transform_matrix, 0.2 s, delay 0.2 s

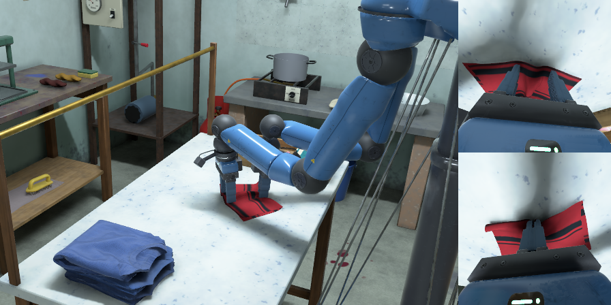R 401 -33 15, 4 4 -100, -62 79 1, 2. L 495 28 19, -8 -6 -99, 61 -79 0, 58. Base. Camera -21 1340 759, 34 -86 -39, -92 -39 5
right matrix: -0.787 -0.616 0.043 0.401 -0.614 0.788 0.040 -0.033 -0.058 0.005 -0.998 0.015; gripper: 0.002
left matrix: 0.785 0.614 -0.081 0.495 0.611 -0.789 -0.062 0.028 -0.102 -0.001 -0.995 0.019; gripper: 0.058
base: 0.000 0.000 0.000

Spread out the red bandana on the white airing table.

right matrix: -0.787 -0.615 0.042 0.401 -0.614 0.788 0.037 -0.033 -0.056 0.003 -0.998 0.014; gripper: 0.000
left matrix: 0.785 0.614 -0.080 0.486 0.611 -0.789 -0.065 0.039 -0.103 0.002 -0.995 0.020; gripper: 0.055
base: 0.000 0.000 0.001
